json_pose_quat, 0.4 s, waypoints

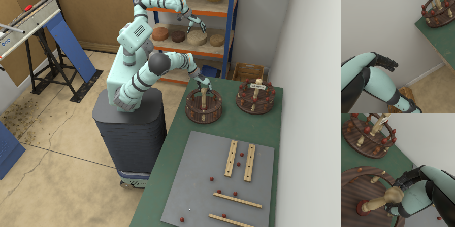R 458 -55 1045, -2 0 -100, 93 -38 -2, 27, tips 13 20 104, 21 59 105, 5 60 105. L 401 370 1147, 0 0 -100, -100 0 0, 81, tips 13 10 103, 18 -89 104, 3 -90 105. Base. Camera 452 -1070 2014, -12 65 -75, 99 10 -8
{"right": {"position": [0.458, -0.055, 1.045], "rotation": [0.006, -0.830, -0.558, 0.006], "gripper": 0.027, "thumb": [0.013, 0.020, 0.104], "index": [0.021, 0.059, 0.105], "middle": [0.005, 0.060, 0.105]}, "left": {"position": [0.401, 0.370, 1.147], "rotation": [0.000, -0.706, 0.708, 0.000], "gripper": 0.081, "thumb": [0.013, 0.010, 0.103], "index": [0.018, -0.089, 0.104], "middle": [0.003, -0.090, 0.105]}, "base": [0.000, 0.000, 0.000]}

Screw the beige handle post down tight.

{"right": {"position": [0.457, -0.054, 1.047], "rotation": [0.000, -0.939, -0.344, 0.003], "gripper": 0.012, "thumb": [0.015, 0.032, 0.101], "index": [0.019, 0.052, 0.104], "middle": [0.005, 0.055, 0.104]}, "left": {"position": [0.401, 0.371, 1.147], "rotation": [0.000, -0.706, 0.708, -0.001]}}
